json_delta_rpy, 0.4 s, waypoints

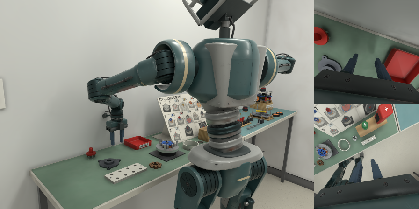R 337 -329 326, 0 0 -100, 1 -100 0, 26. L 527 236 53, 0 1 -100, 33 -94 -1, 50. Base. Camera -599 629 503, 85 -48 -20, -49 -87 2

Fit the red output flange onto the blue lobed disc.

{"left": {"position": {"x": -5.7, "y": 40.9, "z": 8.3}, "rotation": {"roll": 0.1, "pitch": 0.0, "yaw": 0.0}, "grip": 0.31}}
